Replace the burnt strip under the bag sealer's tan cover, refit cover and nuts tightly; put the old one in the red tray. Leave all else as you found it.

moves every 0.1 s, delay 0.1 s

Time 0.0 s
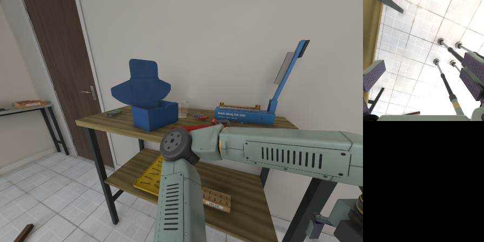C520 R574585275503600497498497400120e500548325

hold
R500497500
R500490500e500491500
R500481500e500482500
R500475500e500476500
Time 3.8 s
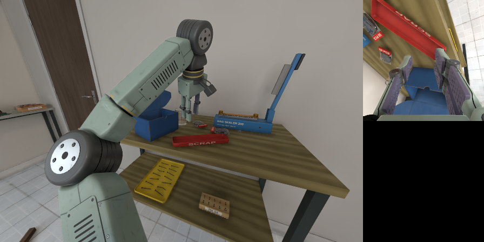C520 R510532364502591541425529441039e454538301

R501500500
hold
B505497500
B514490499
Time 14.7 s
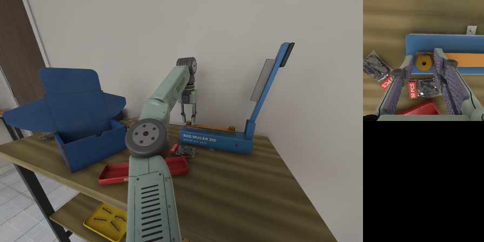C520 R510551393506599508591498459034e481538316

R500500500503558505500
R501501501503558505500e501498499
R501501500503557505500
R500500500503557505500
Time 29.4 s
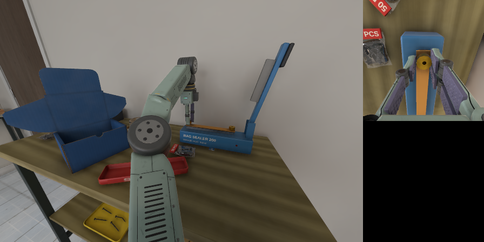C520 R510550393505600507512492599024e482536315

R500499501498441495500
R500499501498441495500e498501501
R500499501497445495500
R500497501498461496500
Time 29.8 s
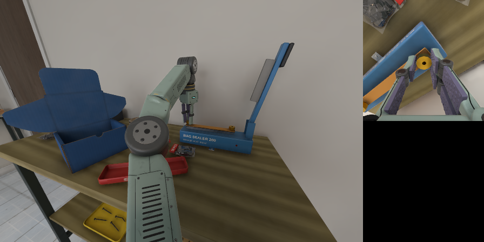C520 R510550393505600508435497576024e481536315

R500495501499479498500
R500495501500492499500
hold
hold
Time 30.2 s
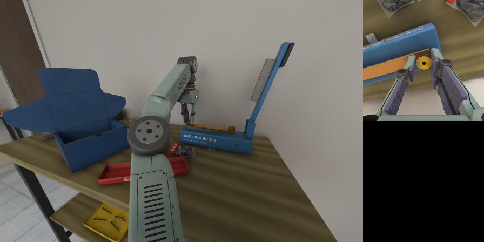C520 R510550393505600507421499562024e482536315

R500497501501501499510
R500499501501504500500
R500501500502523502500
R500502500503544504500
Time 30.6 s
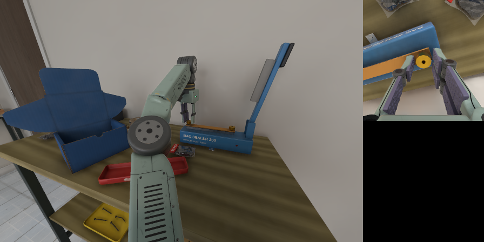C520 R510550393505600508429498571034e482536315

R499501500503556504500
R500500500503558504500
R500500500503558505500
R499500500504557505500
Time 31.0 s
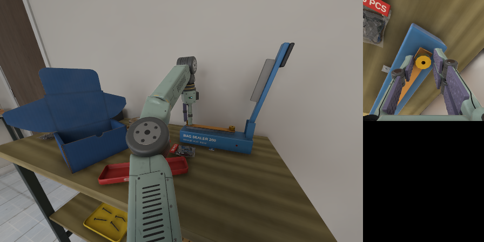C520 R510550393506599508492492599034e481537316

R500500500504559505500
R499500500503558505500
R500500500503558505500e502498499
R500500500503559505500
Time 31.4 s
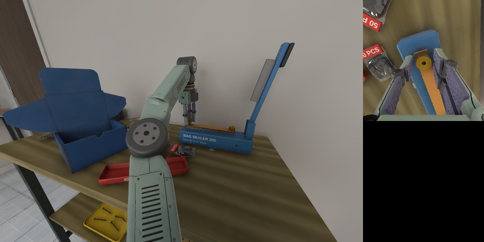C520 R510550393505600508568490572034e481538316

R499500500504557505500
R500500500503558505500
R500500501503559505500e501499499
R501500501503559505500
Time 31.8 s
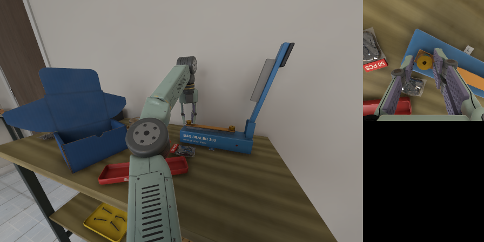C520 R510550393505600508600495498034e481538316

R500500500504557505500
R500500500504559505500
R499500501503558505500e501499499
R500500500503558505500
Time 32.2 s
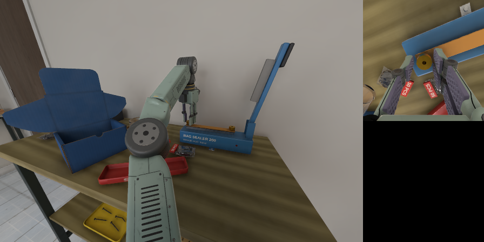C520 R510550393505600509559504419034e481538316

R501500500503558505500
R500500500503558505500
R501500500503558505500e502499500
R501500500503558505500
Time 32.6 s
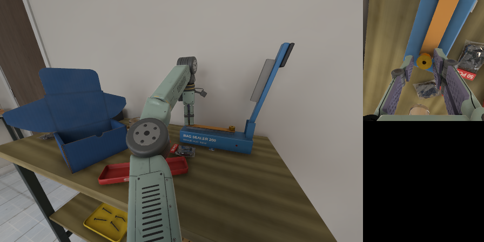C520 R510550393505600508480509402034e481538316

R500499500503558505500
R500500500503554504482
R500501500502540503500e499498499
hold
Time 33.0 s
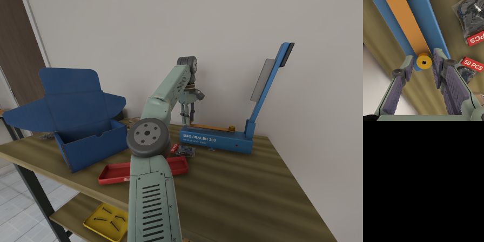C520 R510550393506600508420509441028e481538316

R500499500499485499500
R501499501498458496500
R501499501497444495500
R501499501498442495500
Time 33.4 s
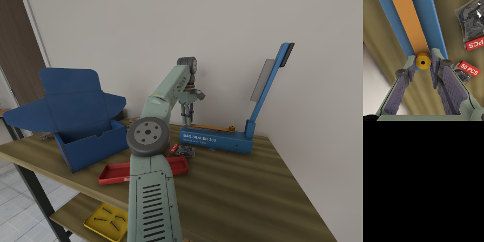C520 R510550393505600508444509418025e482537316

R501499501498441495500
R501499502498440495500
R500499502498440494500e500501502
R500499502498442494500
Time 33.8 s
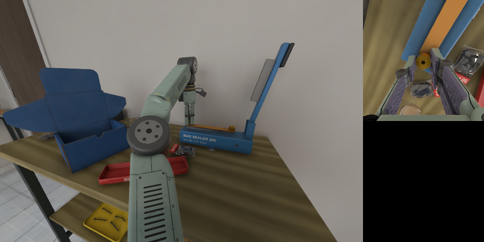C520 R510550393505600508533506406024e482536315

R500499502498441494500
R500499502497440495500
R500499502497441495500e502500501
R500499502497441495500
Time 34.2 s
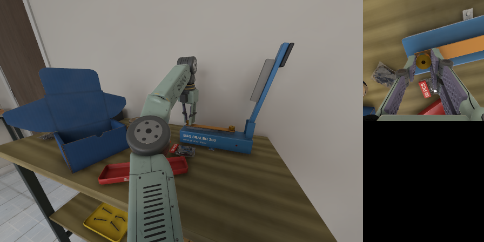C520 R510550393504600508591499459024e482536315

R500499502498440494500
R500499502498441494500e498501500
R500499502498439493500
R500499501498439493500
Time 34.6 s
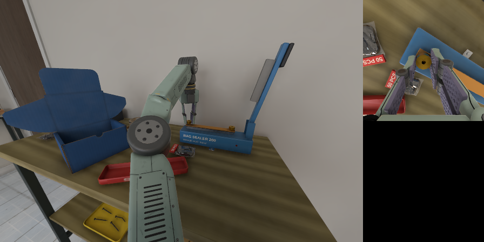C520 R510550393504600508595494530024e482536315

R499499501498440493500e498501500
R499499501498441494500
R500499501498442494500
R500499501498441494500e497501500
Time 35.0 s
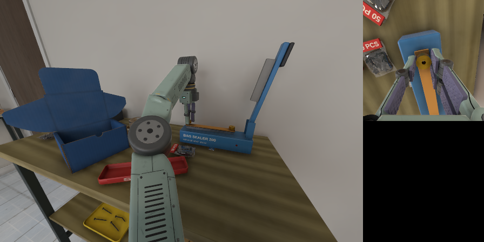C520 R510550393504600508532491594024e482536315

R500499501498440494500
R500499501498441494500
R500499501497442495500
R500499501497445495500e501501501
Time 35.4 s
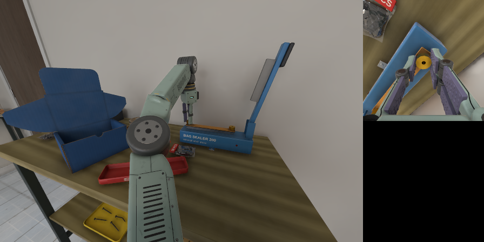C520 R510550393505600508450496587024e482536315

R500497501498461497500
R500496500499479498500
R500495500500492499500
hold
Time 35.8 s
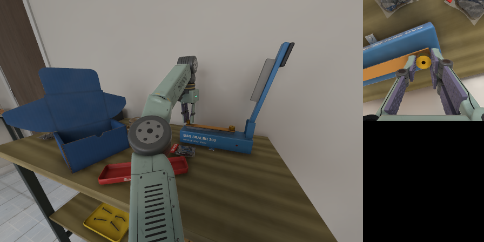C520 R510550393505600508422499563024e482536315

R500495500501500499500
hold
R500496500501500499510
R500498500
R500500500500504500500
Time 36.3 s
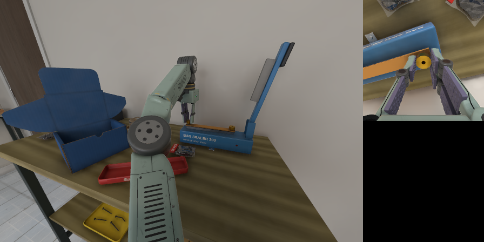C520 R510550393505600508421499562025e482536315

R500503501501523502500
R500502500502544504500
R499501499503556505500
R500500499503558505500
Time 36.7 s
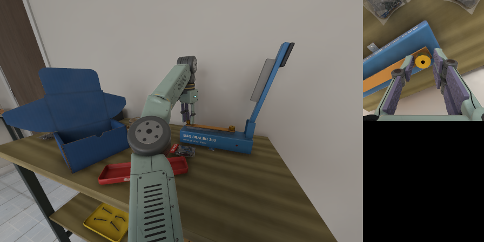C520 R510550393505600508453496588034e482537316

R500500500503558505500
R500500500503558505500
R500500500504558504500
R500500501504558504500e499498499
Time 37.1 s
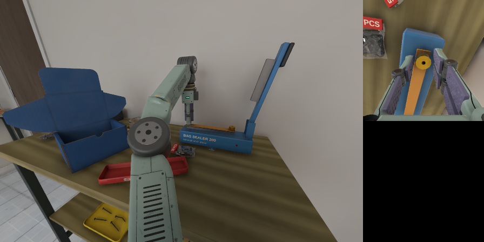C520 R510550393505600508533491594034e481538316

R499500501503558505500
R500499500503559505500
R500500500503559505500
R500500500504558505500e498497499
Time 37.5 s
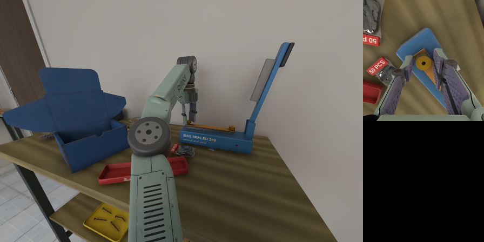C520 R510550393506600508587491549034e482537316

R500500500504558505500
R500499500503558505500
R500500501503558505500
R500500501503559505500
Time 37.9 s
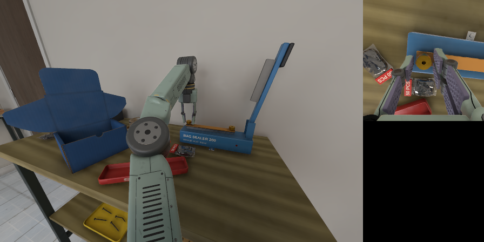C520 R510550393505600508591498459034e482537316

R500500500503558505500e500500499
R500500500503559505500
R500500500503558505500
R500500500503558504500e499499499
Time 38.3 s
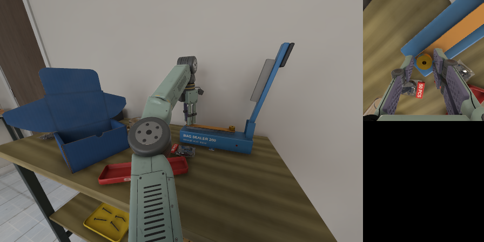C520 R510550393505600508531506405034e482538316

R501500500503557504500
R500500500504557505500
R501500500503557505500
R500500500503558505500e501499499
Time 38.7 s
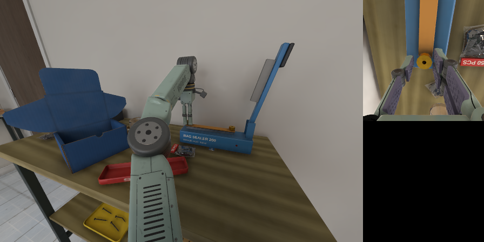C520 R510550393505599509451510413034e482538316

R500500500503558505500
R500500500503558505500
R500500500503558505500
R500500500503555504482e499498498
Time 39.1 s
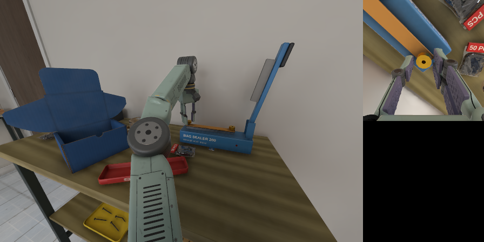C520 R510550393505600508403507476034e482538316

R500500499502539503500
R500500500501517501500
R500500500499487499500
R500500500498462497500
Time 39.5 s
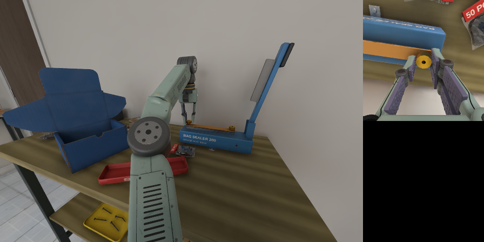C520 R510550393506599508402504521025e482537316

R500500500497448496500
R500500501497446495500
R500500501497447495500
R500500501498446494500
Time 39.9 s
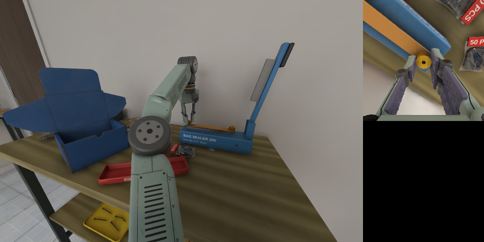C520 R510550393504600508413508451024e483536316

R500500501498446494500e496501500
R500499501498446495500
R500499501498446495500
R500499501498446495500e498502500
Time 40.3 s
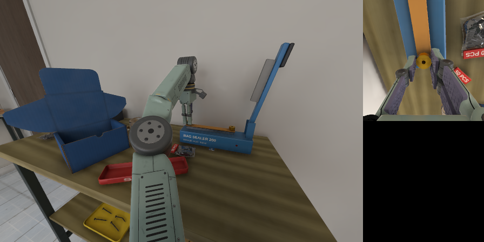C520 R510550393505600507463509408024e483536316

R500500501498446495500
R501500501498446495500
R501500501498446496500
R501500501498446495500
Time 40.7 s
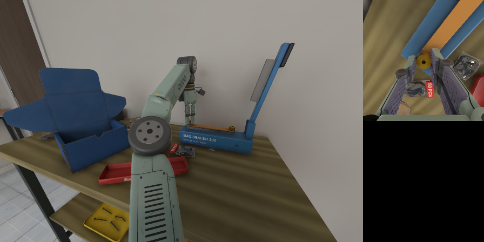C520 R510550393505600508547505412024e482536315

R501500501498446495500e499502501
R501500501498447495500
R501500502497446495500
R501500502497446495500
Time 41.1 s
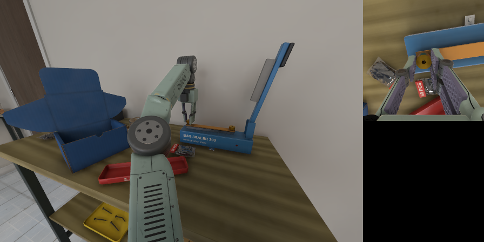C520 R510549393505600508592499460024e482536315

R501500502498447496500e498501501
R501500502498447496500
R501500502498445495500
R501500502499449495500
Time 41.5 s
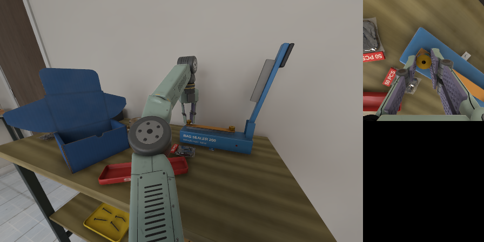C520 R510550393505600507590493544024e483536316

R501498502500463496500
R501497502500481498500e501502500
R501497502501492499500
hold
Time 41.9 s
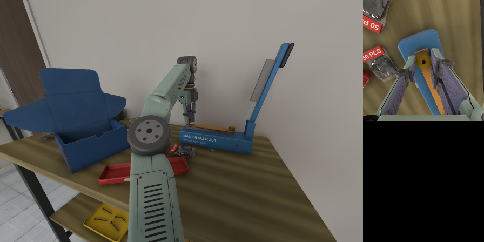C520 R510549393505600507561491579024e482536316

hold
R501489500505502499500e495499498
R502483497508505500500e487498493
R507483487511509501500e472496487
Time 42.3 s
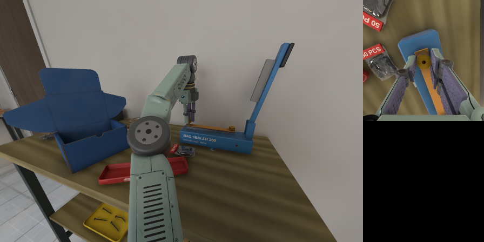C520 R510547393506599511561487578024e480536314

R512488475511513503500e462496482
R517493466511516504500e461498480
R520497462510517504500
R523500459508518504500
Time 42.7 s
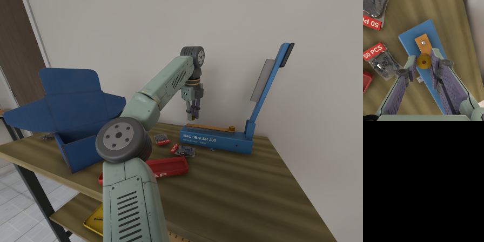C520 R514543384504597525573480565024e468535309

R524501457506519505500
R523502456502519505500
R521505459499519504500
R517514467496519505500
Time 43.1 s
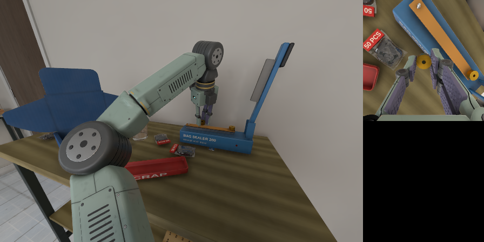C520 R523543367505594533588480543024e459534302

R512522477493518506500
R508529485489517506500
R505532490488516505500
R502534494488515505500
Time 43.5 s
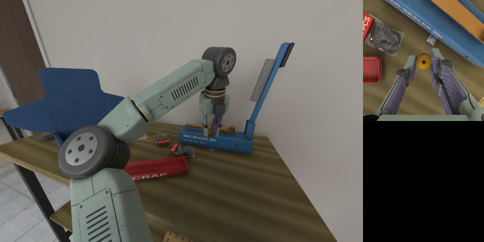C520 R529552356505598521598491518024e458539306

R501534495488514505500
R501533497488513504500
R500530499489511503500
R500523500
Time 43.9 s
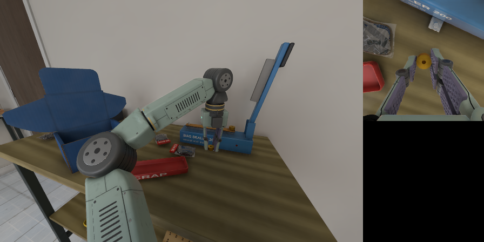C520 R530566354501600504600499499024e459547312

R500515500498502501513
R500508499
hold
hold
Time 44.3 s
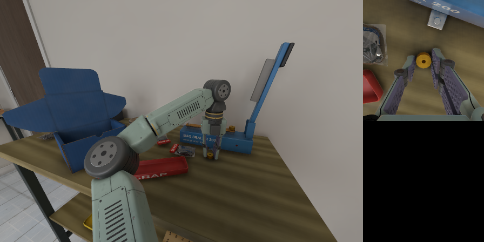C520 R530572354500600500600500495035e459549313

hold
hold
R500490501e503499501
R500481501502502499500
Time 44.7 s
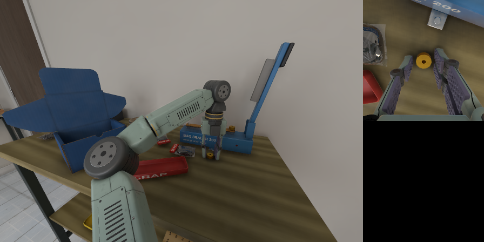C520 R530571354500600500600500496037e459548313

R500473500506507499503
R500469501510512498503
R501467502511515499503
R503469503512516499500
